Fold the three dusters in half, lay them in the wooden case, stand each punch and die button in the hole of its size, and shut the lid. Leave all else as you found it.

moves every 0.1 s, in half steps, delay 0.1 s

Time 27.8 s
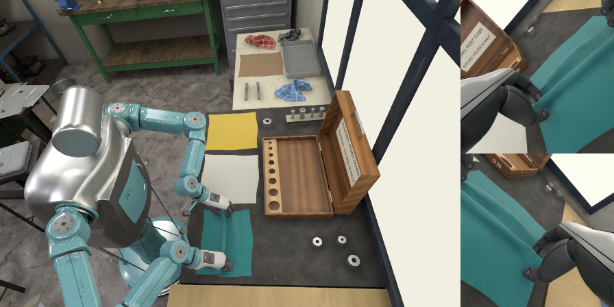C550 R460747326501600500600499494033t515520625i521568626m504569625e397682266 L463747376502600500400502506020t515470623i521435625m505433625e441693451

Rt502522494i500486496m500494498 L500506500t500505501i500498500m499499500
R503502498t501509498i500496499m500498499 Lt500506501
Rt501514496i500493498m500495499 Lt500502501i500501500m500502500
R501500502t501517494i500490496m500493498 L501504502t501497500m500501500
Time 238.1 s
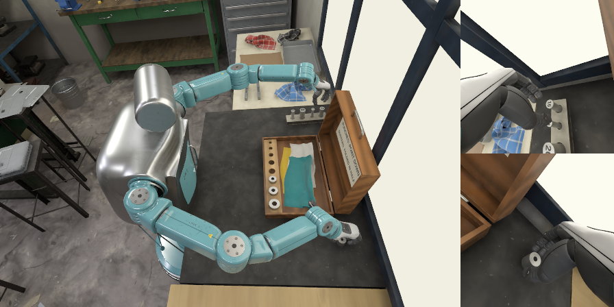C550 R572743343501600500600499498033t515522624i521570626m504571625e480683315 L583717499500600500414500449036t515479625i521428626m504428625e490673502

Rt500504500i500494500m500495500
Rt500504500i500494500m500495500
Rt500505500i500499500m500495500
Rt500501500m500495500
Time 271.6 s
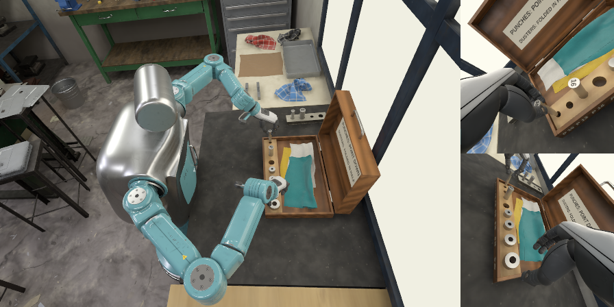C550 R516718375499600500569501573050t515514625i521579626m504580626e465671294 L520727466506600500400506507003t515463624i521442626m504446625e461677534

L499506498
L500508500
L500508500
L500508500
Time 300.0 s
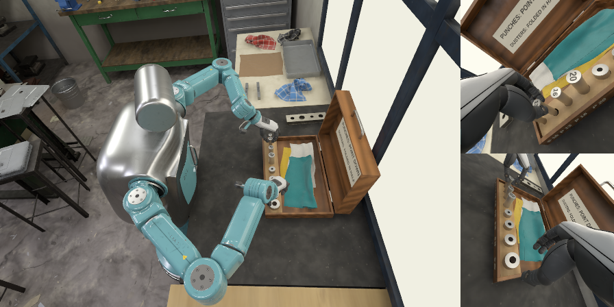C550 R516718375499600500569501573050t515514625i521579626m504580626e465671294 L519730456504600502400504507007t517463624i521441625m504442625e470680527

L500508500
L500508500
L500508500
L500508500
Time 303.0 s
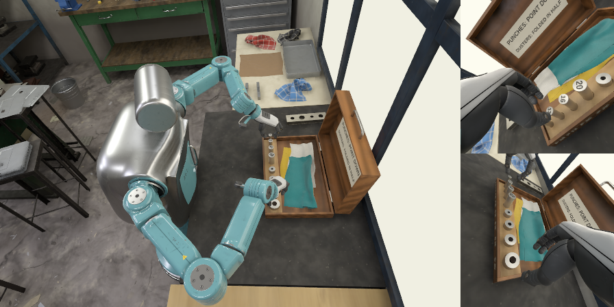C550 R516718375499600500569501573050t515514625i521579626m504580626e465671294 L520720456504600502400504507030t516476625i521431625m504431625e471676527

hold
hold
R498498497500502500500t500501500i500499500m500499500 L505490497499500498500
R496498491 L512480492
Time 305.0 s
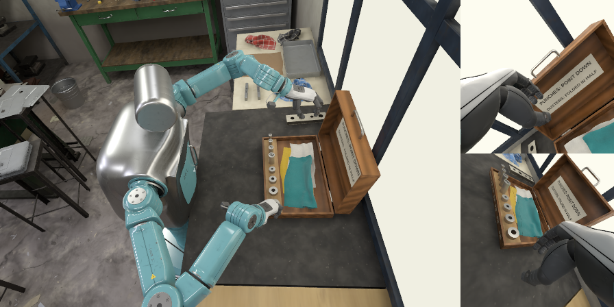C550 R506714351500600500577500564048t515515625i521578626m504579626e443670280 L554672433527596498404527505030t516476625i521431625m504431625e489657500

R489496472500504500500 L551456464500500488500e512474449
R489496472500504500500 L554464465500500488500
R490496473500504500500 L557472467500500488500
R490498478500504500500 L562478467498500487500
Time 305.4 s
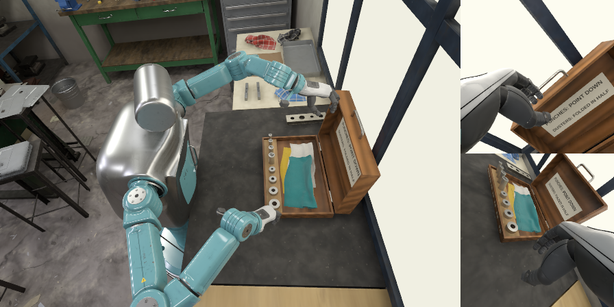C550 R503713345500600500579499561048t515515625i521578626m504579626e436670277 L565663425534594498406534505030t516476625i521431625m504431625e492652489

R491498479 L569482467498500487500
R492498481498502501500 L571488470500500486500
R494498483498504501500 L562496478498500487500
R495498484 L552506488498500489500
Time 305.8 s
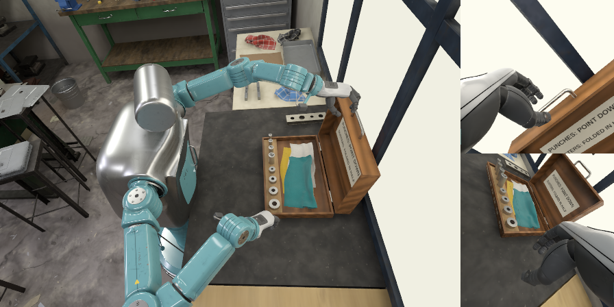C550 R502713341500600500580500560048t515515625i521578626m504579626e431670276 L580660418542591498410542505030t516476625i521431625m504431625e494651477

R496498491 L537516495
R498498494 L525520498
L514514500
R499500498 L504506499
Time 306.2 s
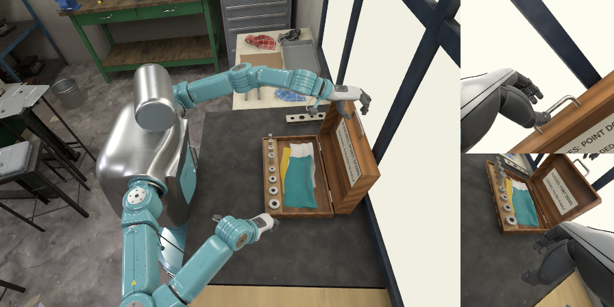C550 R501713339500600500581500559048t515515625i521578626m504579626e429670276 L587663417545589497411545505030t516476625i521431625m504431625e495653471

hold
hold
hold
L500502500t500497500i500501500m501501500
L502506499t500492498i500505499m501502499
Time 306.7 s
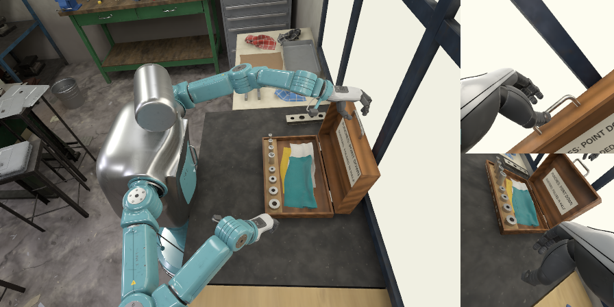C550 R501713339500600500581500559048t515515625i521578626m504579626e428670275 L587663417545589497411546505030t516476625i521431625m504431625e495654470

L502510499t500498500i500501500m500501500
L502512499t500494498i499504499m500503499
L502512499t499502500i500499500m500499500
L504512499t500496500i500503500m500501500
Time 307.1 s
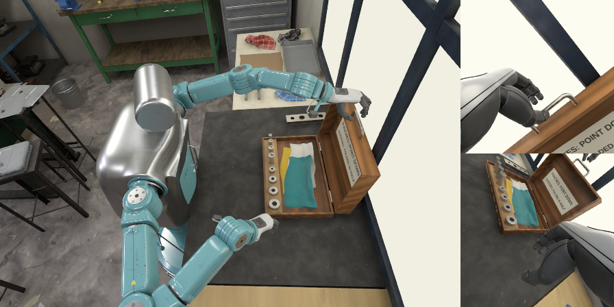C550 R501713339500600500581500559048t515515625i521578626m504579626e429670275 L588665417545589497411546505021t516470623i521434625m504433625e495655470

L504512499t500493499i500505499m500502500
L506510498t501490497i500507498m500503499
L506510498t500505501i500498501m500500501
L506510501t499509502m500499501
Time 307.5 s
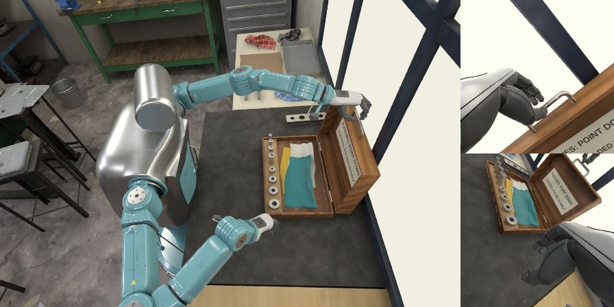C550 R501713339500600500581500559048t515515625i521578626m504579626e429670275 L589667417545589497411545505011t516463622i521439624m504435624e496656470

L506510501e500498500
L506510501i500498500
L504510499
L504512499
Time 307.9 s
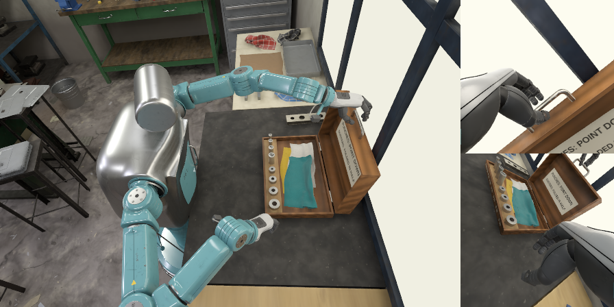C550 R501713339500600500581500559048t515515625i521578626m504579626e429670275 L590669417546589497411546505023t515473624i521434625m504434625e496656470

L506510498
L506510498
L504510499
hold
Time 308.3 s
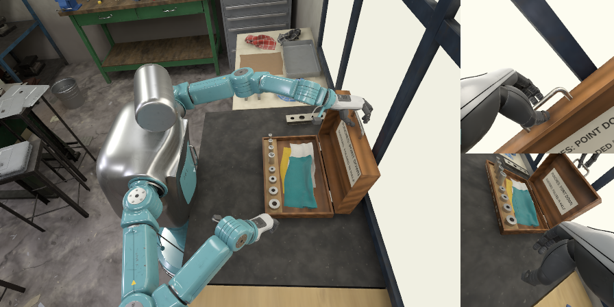C550 R501713339500600500581500559048t515515625i521578626m504579626e429670275 L591672417545589497411545505024t515473624i521434625m504434625e496657469

L501502502
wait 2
Lt500496500i500503500m500503500
Lt500494500i500505500m500505500
Li500505500m500505500
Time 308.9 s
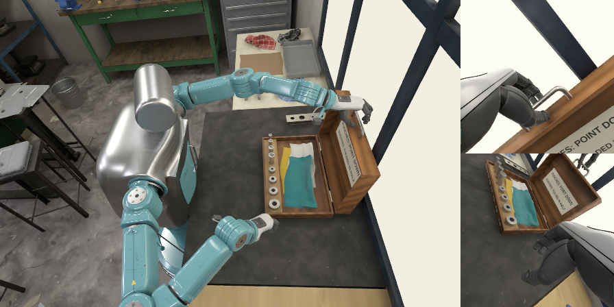C550 R501713339500600500581500559048t515515625i521578626m504579626e429670275 L591672417545589497411546505023t515472624i521434625m504434625e496658469

Lt500495500i500505500m500505500
Lt500495500i500505500m500505500
Li500505500m500506500
Lt500495500i500505500m500506500
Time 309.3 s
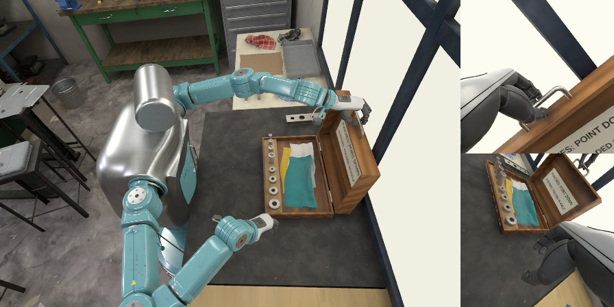C550 R501713339500600500581500559048t515515625i521578626m504579626e429670275 L591672417545589497411546505009t515465625i521441626m504441626e496658469

Lt500495500i500505500m500506500
Lt500495500i500501500m500505500
Lt500499499i500503499m500501499
Lt501490496i499509496m500504497
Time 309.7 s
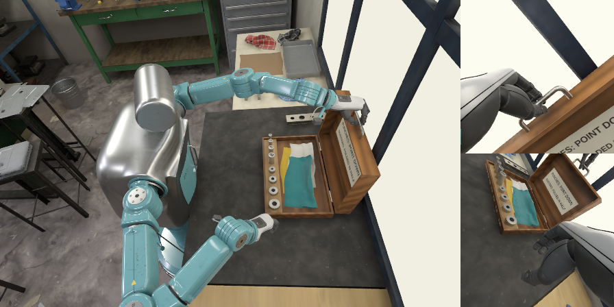C550 R501713339500600500581500559048t515515625i521578626m504579626e429670275 L591672417545589497411546505000t515460625i521444626m504447626e496658469

Lt502480491i499516493m500507495
Lt503474487i498519491m501509495
L499496498502500499500t503476488i498517492
L499494498
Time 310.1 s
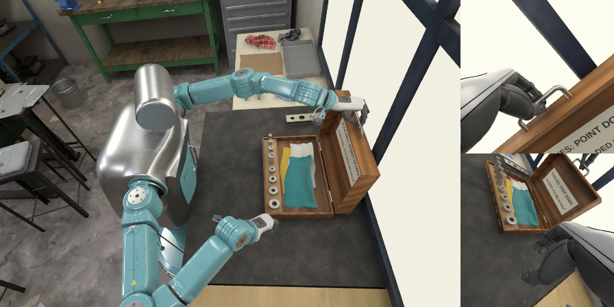C550 R501713339500600500581500559048t515515625i521578626m504579626e429670275 L591673417545589497411545505000t515457623i523448624m504450624e496658469

L499492498500500500500
hold
hold
L496492498
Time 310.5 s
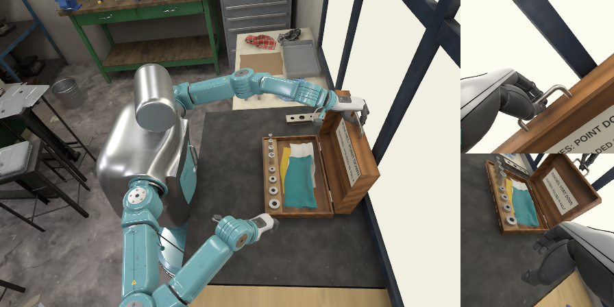C550 R501713339500600499581500559048t515515625i521578626m504579626e429670275 L592673417545589498411545504000t516457623i524449624m505451623e496658468

L492492498
L487490499
L486490500
L486490500
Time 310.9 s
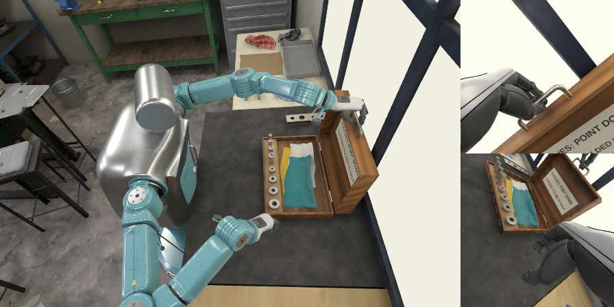C550 R501713339500600499581500559048t515515625i521578626m504579626e429670275 L590673417545589498411545504000t516457623i524449624m505451623e496658470

L486490500
L486490500
L486490500
L484492498
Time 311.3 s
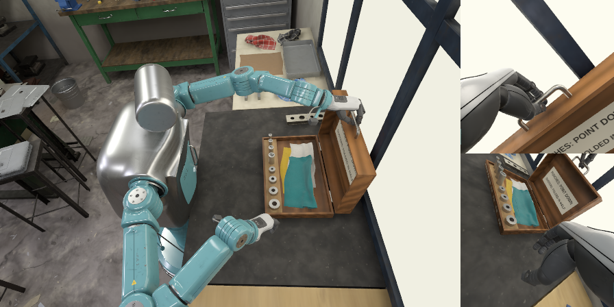C550 R501713339500600500581500559048t515515625i521578626m504579626e429670275 L588672417545589498411545504000t516457623i524449624m505451623e496658472

L486492497t504477489
L486492497
L486492500
L484492498
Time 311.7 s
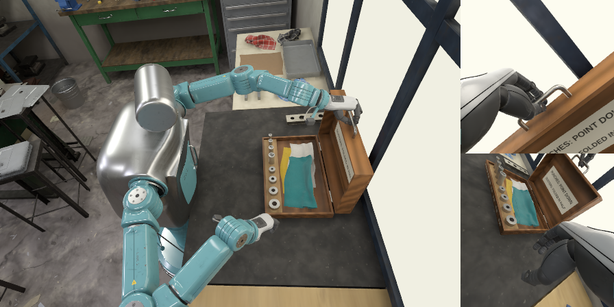C550 R501713339500600499581500559048t515515625i521578626m504579626e429670275 L586672417545589498411545504000t516457623i524449624m505451623e496658474

L484492498
L484492498
L484492498501502502500
L484492498
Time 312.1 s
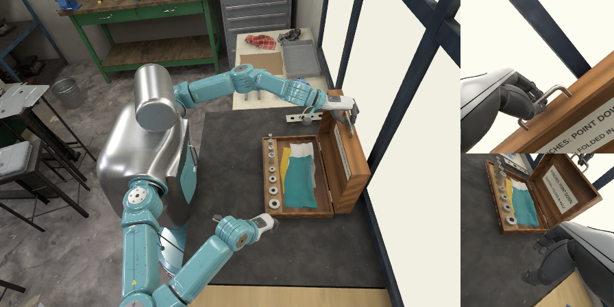C550 R501713339500600499581500559048t515515625i521578626m504579626e429670275 L583672417545589498411545505000t516457623i524449624m505451623e496658476

L484486498
L484488498
L484488498500500500500
L484490498
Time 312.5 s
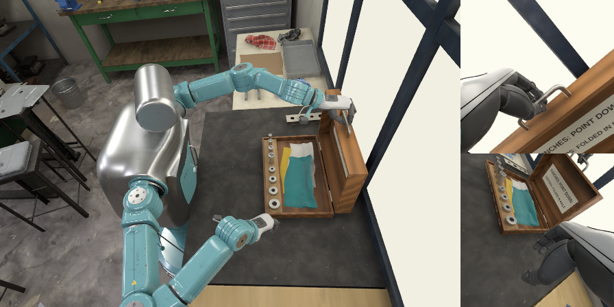C550 R501713339500600500581500559048t515515625i521578626m504579626e429670275 L581671418545589498411545505000t516457623i524449624m505451623e496658478

L484490498
Li495516493m500506497
L494490499
Le499488498
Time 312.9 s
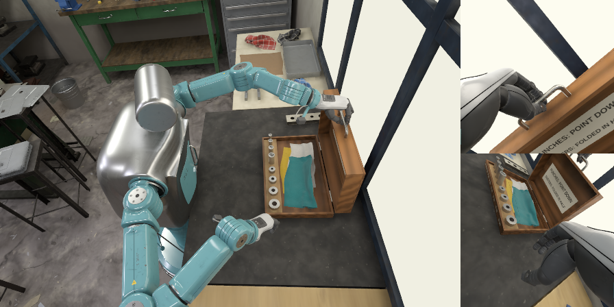C550 R501713339500600499581500559048t515515625i521578626m504579626e429670275 L579671418545589498411545505000t516457623i523449625m505451623e495658479

hold
hold
L490494499i498515493m499506496
L484498501
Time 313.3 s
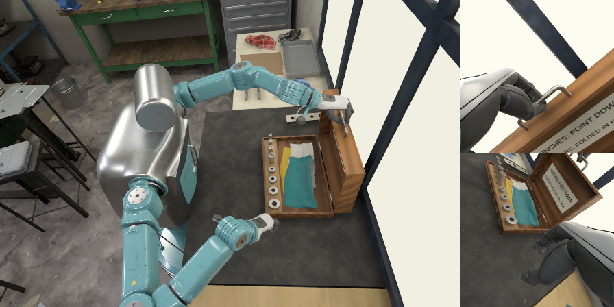C550 R501713339500600500581500559048t515515625i521578626m504579626e429670275 L579671417545589498411545505000t516457623i522449625m505452623e495657479

L472498501
L463496502501500502500t504476489i497516492m501507496
L456496502
L452498503499500503500
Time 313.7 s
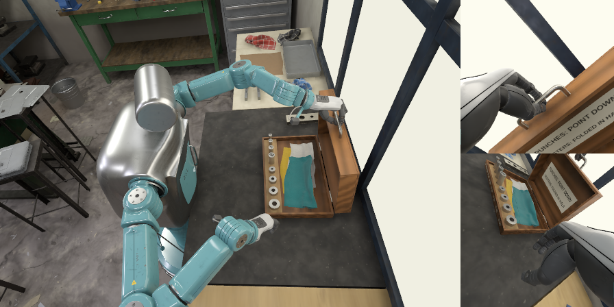C550 R501713339500600500581500559048t515515625i521578626m504579626e429670275 L573671418544590498411544505000t515457623i520449625m503453623e495657482

L448500505499500503500i501514494m502507496
R498498501 L446502504501500504500t504475488
L443506504i502515493m501504498e494494520
L440508503t504476488e494496520
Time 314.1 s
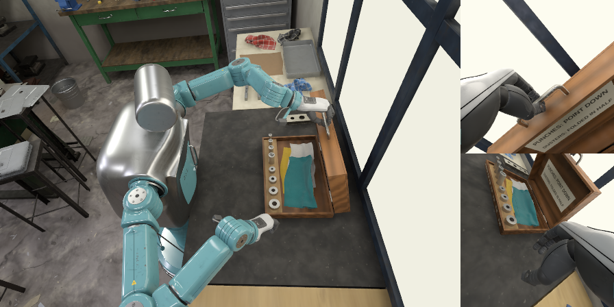C550 R501713339500600500581500559048t515515625i521578626m504579626e429670275 L562672418543590497410543505000t515456623i518448625m505453623e494658487

L438512504502500503500e494500520
L440514503e495500518
L440516503501498504500e495500515
L443520504e496506517
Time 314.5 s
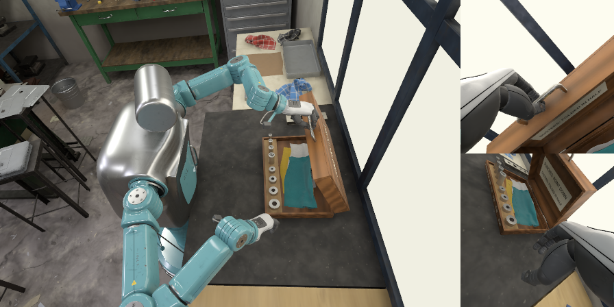C550 R501713339500600500581500559048t515515625i521578626m504579626e429670275 L550676419542591498409542506000t515456623i518448625m504452623e493658492

L443522504499500503500e497508514
L443524504e497504509
L446526504501500504500
L447528503
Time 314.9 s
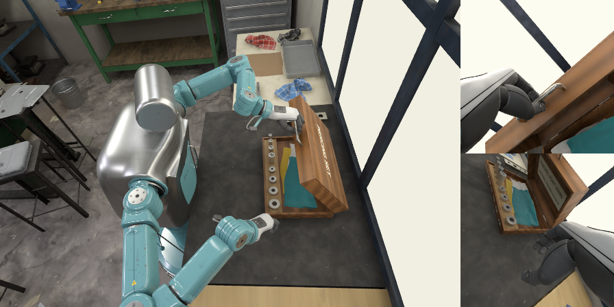C550 R501713339500600500581500559048t515515625i521578626m504579626e429670275 L538681420541591498409541505000t515456623i518448625m504452623e492659495

L452528503
L459526503501500502500
L466522503
L472516501501500502500
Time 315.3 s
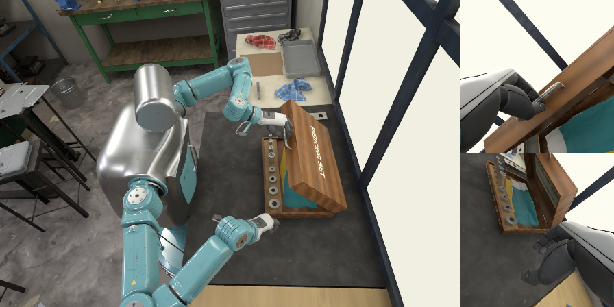C550 R501713339500600500581500559048t515515625i521578626m504579626e429670275 L529687420539592498408539505000t515455623i518448625m504452623e492662496

L484508501
hold
hold
hold
L493502500
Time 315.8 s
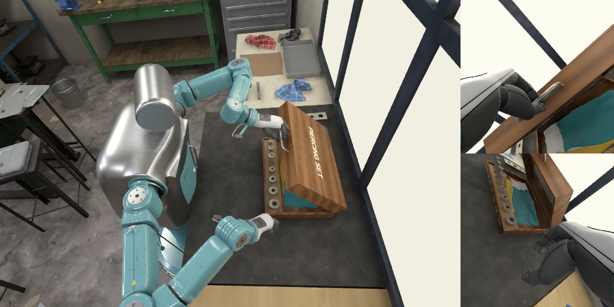C550 R501713339500600500581500559048t515515625i521578626m504579626e429670275 L527689420539592498408539505000t515455623i518447625m504452623e492663495

L488508500
L481516500499500503500
L475522502
L471528502e502510499
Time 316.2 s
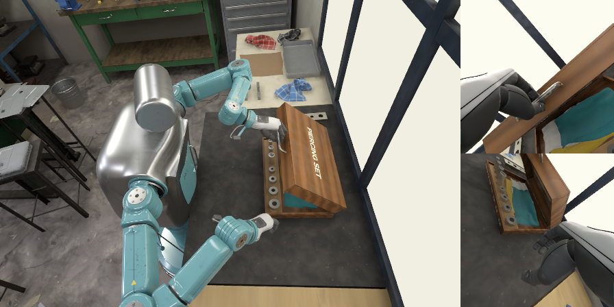C550 R501713339500600500581500559048t515515625i521578626m504579626e429670275 L524692421538593498408538505000t515455623i518447625m504452623e492664495

L468532502e503512501
L465538501501500502500e504518495
L463544502e503522493
L463548502499500503500e503526493
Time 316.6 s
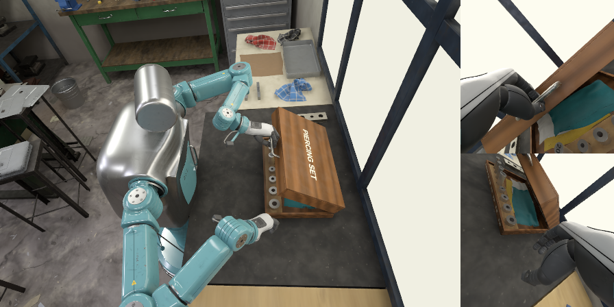C550 R501713339500600500581500559048t515515625i521578626m504579626e429670275 L517700421537593498407537505000t515455623i518447625m504453623e493667495

L465548501499500503500e503514491
L469550501e505504492
L472552501501500502500e503510486
L475552502e502522489
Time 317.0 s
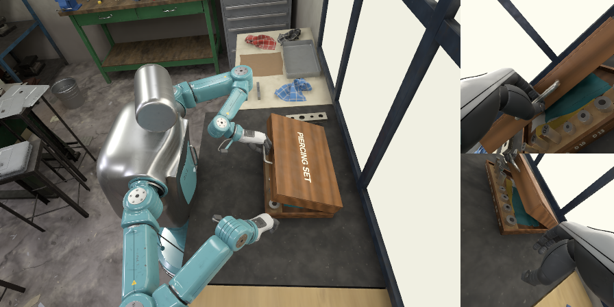C550 R501713339500600500581500559048t515515625i521578626m504579626e429670275 L510710421536593498407536505000t514455622i518447625m504453623e493671493

L478550503501500504500
L481546500
L484544501
L486542500
